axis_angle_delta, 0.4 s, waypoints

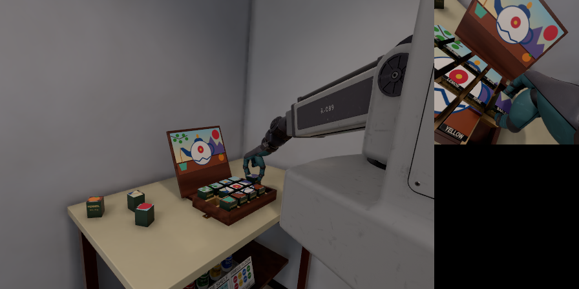R 622 -52 67, -2 -5 -100, 92 38 -3, 37, tips 15 18 122, 23 70 123, 7 70 123, -8 28 65, -17 31 57. Base. Camera -142 427 390, 90 -38 -22, -38 -92 4

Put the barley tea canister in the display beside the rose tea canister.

position: -0.1 -0.1 -1.0; rotation: 0.95 -0.31 0.00 2.9; gripper: 2.3; thumb: 0.2 1.1 -0.2; index: 0.0 -0.7 -0.1; middle: 0.0 -0.5 -0.1; ring: 0.0 0.0 -0.1; little: 0.1 0.0 0.0
base: 0.0 0.0 0.1
